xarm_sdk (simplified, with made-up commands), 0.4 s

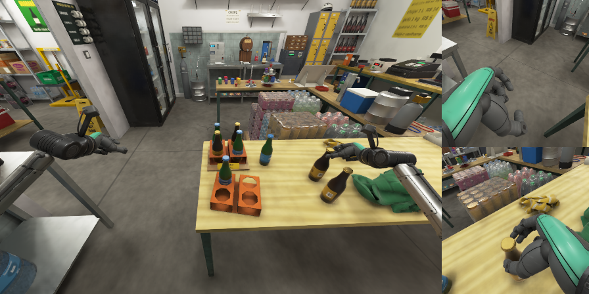R 581 -508 176, 56 42 -71, 60 -80 -1, 40, tips 15 19 124, 24 74 125, 6 73 125, -10 40 66, -21 39 59. L 562 351 249, 48 -43 -76, -66 -75 0, 25, tips 17 -19 106, 17 -75 107, 6 -44 74, -10 -40 66, -21 -39 59. Base. Camera 105 -3 592, 79 -3 -61, -4 -100 0
right.set_servo_cartesian([581.2, -507.9, 176.0, -179.4, -44.6, 36.4])
right.set_gripper_position(356)
right.move_thumb(15.1, 18.5, 124.1)
right.move_index(23.7, 74.1, 125.1)
right.move_middle(5.9, 73.3, 125.2)
right.move_ring(-10.1, 40.0, 66.0)
right.move_little(-21.4, 38.7, 59.5)
left.set_servo_cartesian([561.9, 351.1, 248.8, 179.9, -40.4, -41.4])
left.set_gripper_position(220)
left.move_thumb(16.6, -19.3, 106.4)
left.move_index(16.8, -74.8, 107.1)
left.move_middle(6.3, -43.5, 73.9)
left.move_ring(-9.7, -40.4, 66.1)
left.move_little(-21.4, -39.1, 59.4)
base.move(0.0, 0.0, 0.0)

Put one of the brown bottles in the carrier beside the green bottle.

right.set_servo_cartesian([587.2, -503.9, 165.8, -179.5, -44.7, 36.4])
right.set_gripper_position(264)
right.move_thumb(15.2, 24.3, 124.1)
right.move_index(23.7, 67.6, 125.1)
right.move_middle(6.9, 70.2, 125.2)
right.move_ring(-10.3, 40.2, 65.5)
right.move_little(-21.1, 38.7, 59.6)
left.set_servo_cartesian([561.7, 351.2, 248.9, 179.9, -40.4, -41.4])
left.set_gripper_position(226)
left.move_thumb(16.0, -18.8, 106.0)
left.move_index(16.8, -75.6, 107.1)
left.move_middle(6.3, -43.6, 73.7)
left.move_ring(-9.7, -40.4, 66.2)
left.move_little(-20.8, -39.5, 58.6)
base.move(0.0, -0.1, 0.0)
